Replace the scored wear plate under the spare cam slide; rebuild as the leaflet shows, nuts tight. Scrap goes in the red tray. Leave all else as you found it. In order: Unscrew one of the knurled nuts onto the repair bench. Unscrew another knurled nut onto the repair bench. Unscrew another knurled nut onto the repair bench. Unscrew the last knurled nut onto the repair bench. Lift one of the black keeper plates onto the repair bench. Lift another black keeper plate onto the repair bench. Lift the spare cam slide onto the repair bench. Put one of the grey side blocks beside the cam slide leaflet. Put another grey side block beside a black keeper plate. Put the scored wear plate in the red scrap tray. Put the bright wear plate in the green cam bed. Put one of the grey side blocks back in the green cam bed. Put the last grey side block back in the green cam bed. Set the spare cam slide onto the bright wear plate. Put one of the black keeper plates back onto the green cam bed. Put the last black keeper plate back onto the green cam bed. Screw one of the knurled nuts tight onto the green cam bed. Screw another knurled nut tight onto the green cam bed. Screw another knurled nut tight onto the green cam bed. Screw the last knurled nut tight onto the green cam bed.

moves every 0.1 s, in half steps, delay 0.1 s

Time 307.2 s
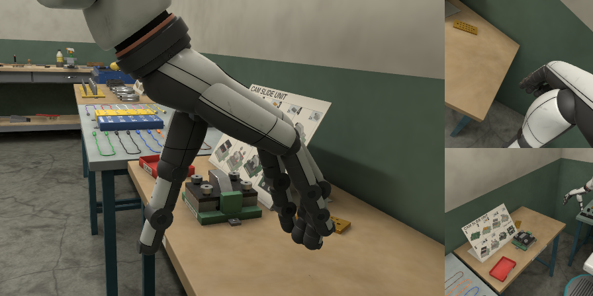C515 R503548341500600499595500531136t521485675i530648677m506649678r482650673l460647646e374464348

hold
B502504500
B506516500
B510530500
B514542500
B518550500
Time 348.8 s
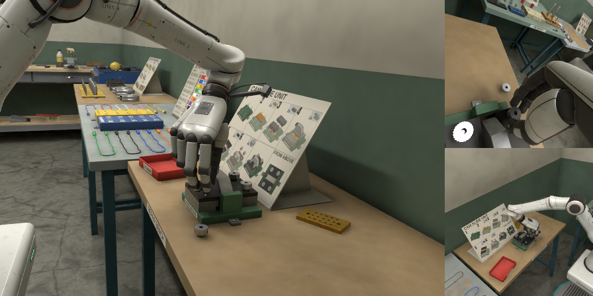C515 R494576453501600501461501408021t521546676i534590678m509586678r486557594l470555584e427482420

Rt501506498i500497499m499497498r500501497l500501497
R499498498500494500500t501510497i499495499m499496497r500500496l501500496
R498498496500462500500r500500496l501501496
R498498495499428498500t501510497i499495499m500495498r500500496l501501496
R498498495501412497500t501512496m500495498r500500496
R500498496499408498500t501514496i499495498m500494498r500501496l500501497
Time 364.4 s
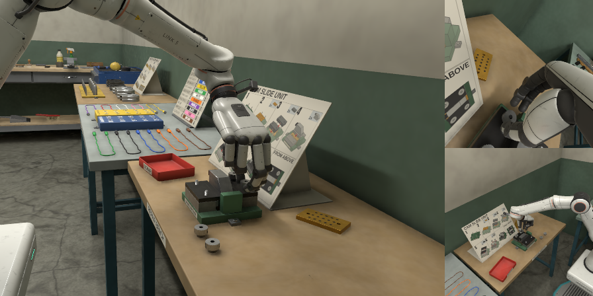C515 R515576459501600502553501415029t525541677i534590678m509592678r486557594l470556584e421477416

R497500547t494510497
R524500540t496499500m499497499
R536500537t500494501i499492498
R534500533i499494499
R531502491i500499500m501489497
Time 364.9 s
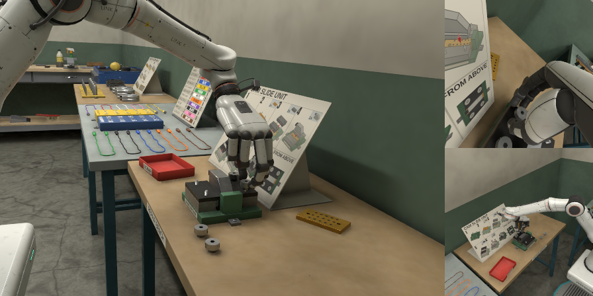C515 R520576468500600500553500415029t521544676i533589678m509599680r486557594l470556584e427484424

R524500441m500488497
R496496436
R465496465i500501500m500501500
R456498475
R461500476t491502500
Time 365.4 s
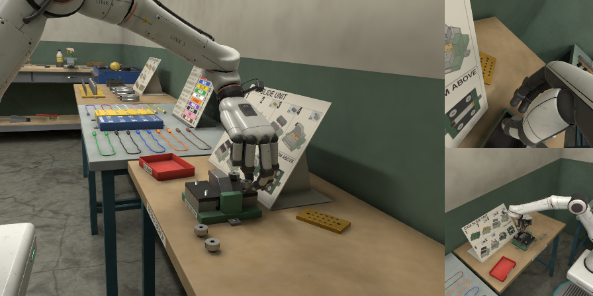C515 R518576459501600502553501415033t531535678i533590678m509589677r486557594l470556584e423478417

R464500503t491508499
R469498540t492512498
R496500550t496507498
R527500541t500501499
R537502539t503498500i499491498
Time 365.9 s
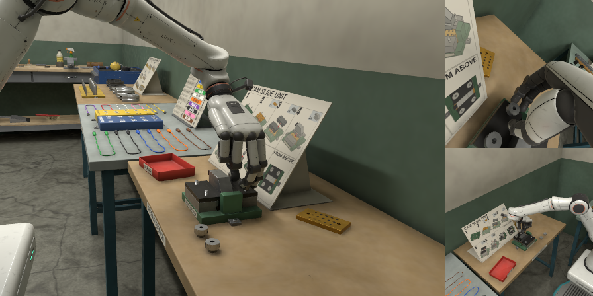C515 R516575465501600500552500415028t519545676i534594679m509596678r486557594l470556584e424480421

R531502536i500493499
R502504495i500499500
R475500452m499489498
R473498453m499489498
R487498480i500501500m499490497
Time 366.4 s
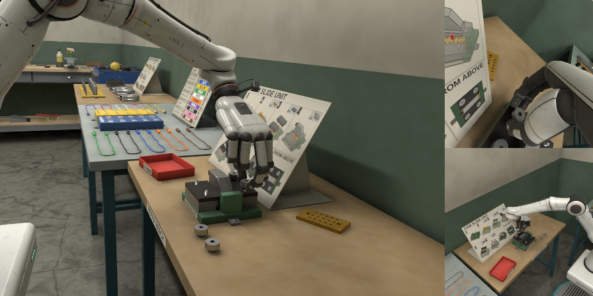C515 R517576462500600501553501415025t521543676i533589678m509589678r486557594l470556584e423479419

Rm500500499
Rm500504500
R503498497m500504501
R520498487m500502501
R534498478
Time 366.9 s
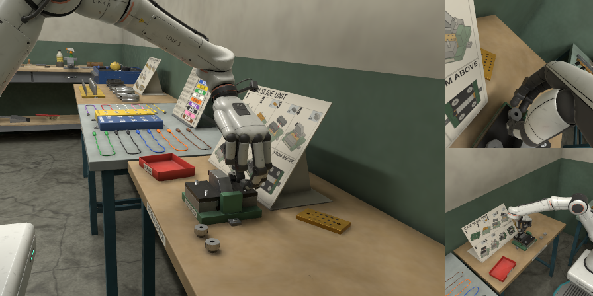C515 R518576461500600501553501415029t520540677i534590678m509590677r486557594l470556584e424480419

R516498482t501503500
R489500485t501509499
R479500483t499512498
R479500483t497513498
R475500509t496515497
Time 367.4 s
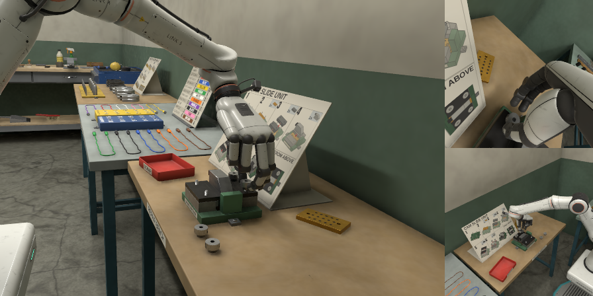C515 R518576459500600502553501415035t524534678i534590678m509590678r486557594l470556584e423478417

R470500537t496516497
R486500539t497511497
R507500525t500499500
R515500524t501494501i499493499
R516500521t501493502i499493499m500494499
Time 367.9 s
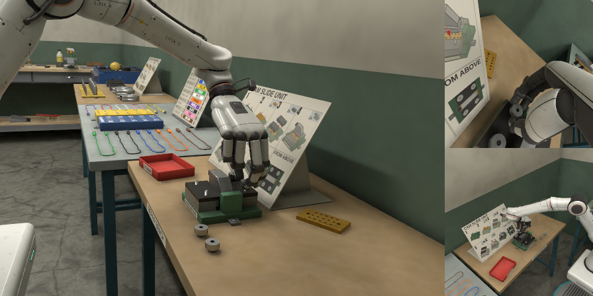C515 R517575466500600500552500415027t521547676i534592678m509599680r486557594l470556584e424481421

R524500485m500490498
R529502446i501500500m500488497
R511500449i500502500m500490497
R483496477i500502500m500499499
R477498482t497508498m500502500
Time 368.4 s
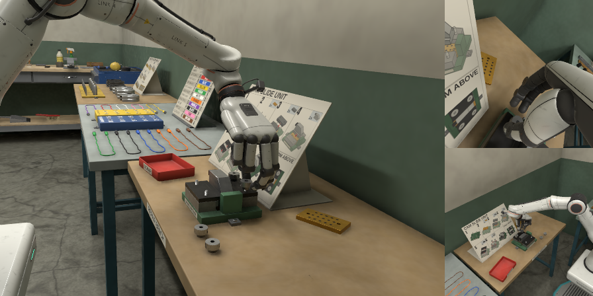C515 R520576460500600502553501415032t526536678i533590678m509587677r486557594l470556584e424479418

R483500481t495509498m500503501
R489500500t494512497
R492498521t495515496
R495498519t497514497
Rt500509498
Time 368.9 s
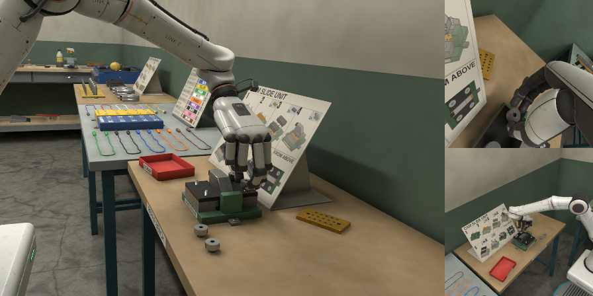C515 R517576462500600501553501415024t518545675i533590678m509590678r486557594l470556584e423479419

hold
Rt502504499
R499496498500504500500t503504500
R499496498500528500500t503503500
R501496497500556500500t504502500
R501498497500568500500
